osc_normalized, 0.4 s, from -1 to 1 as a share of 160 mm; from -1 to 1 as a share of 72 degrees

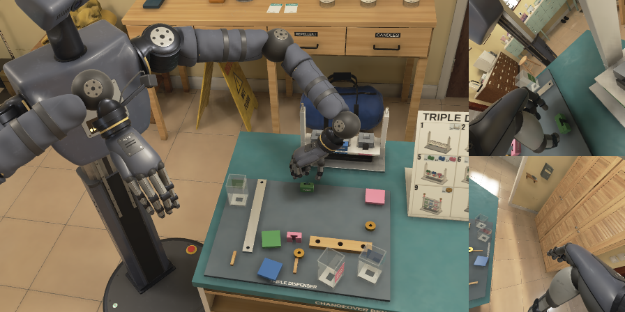R 484 -58 445, 0 0 -100, 100 0 0, 96, tips 15 -12 123, 21 106 124, 4 106 125, -13 107 122, -28 104 102. L 423 409 74, 7 -9 -99, 76 65 -1, 32, tips 15 -14 124, 15 -79 125, 6 -43 74, -10 -40 66, -22 -39 59. Base. Camera 1115 -275 1123, -60 39 -70, 63 77 -12

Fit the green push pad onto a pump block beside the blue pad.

[0.000, 0.000, 0.000, 0.000, 0.000, 0.000, -1.00, 0.000, 0.000, 0.000, 0.000, 0.000, 0.000, 0.000, 0.000, 0.000, 0.000, 0.000, 0.000, 0.000, 0.000, 0.000, 0.011, 0.006, -0.080, 0.064, 0.048, 0.008, 0.33, 0.000, 0.000, 0.000, 0.000, 0.000, 0.000, 0.000, 0.000, 0.000, 0.000, 0.000, 0.000, 0.000, 0.000, 0.000, 0.000, 0.000, 0.000]
